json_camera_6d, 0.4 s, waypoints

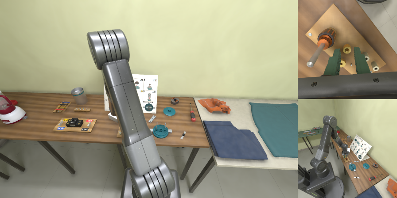R -116 204 835, 0 76 65, -65 49 -58, 25. Base. Camera 738, 0 -76 -64
{"arm": {"position": [-0.116, 0.204, 0.835], "rotation": [0.764, 0.417, -0.492, -0.645, 0.493, -0.584], "gripper": 0.025}, "base": [0.000, 0.000, 0.000]}

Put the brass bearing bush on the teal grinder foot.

{"arm": {"position": [-0.115, 0.215, 0.844], "rotation": [0.764, 0.417, -0.492, -0.645, 0.493, -0.584], "gripper": 0.009}, "base": [0.000, 0.000, 0.000]}
